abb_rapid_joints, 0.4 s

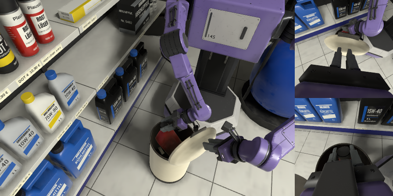R joints 93 -13 29 86 60 92 -37, 435 -146 424, 25 -71 -66, -95 -32 -1, 39. L joints 85 28 82 64 107 90 -126, 559 66 611, -30 -59 -75, -83 54 -9, 19. Torso joints 446. Camera 969 -9 1292, -59 -25 -77, -40 92 1
T_ROB_R: MoveAbsJ [92.8,-12.7,29.3,85.6,60.3,92.0,-36.8], vmax, fine, tool0;
T_ROB_R: g_MoveTo 38.8;
T_ROB_L: MoveAbsJ [85.0,28.1,81.7,63.7,106.9,90.1,-126.1], vmax, fine, tool0;
T_ROB_L: g_MoveTo 18.7;
Set_torso [446.0];

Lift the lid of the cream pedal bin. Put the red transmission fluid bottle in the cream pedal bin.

T_ROB_R: MoveAbsJ [76.3,-7.9,29.7,69.0,57.9,76.6,-39.0], vmax, fine, tool0;
T_ROB_R: g_MoveTo 29.7;
T_ROB_L: MoveAbsJ [85.0,28.3,81.8,63.8,106.9,90.1,-126.1], vmax, fine, tool0;
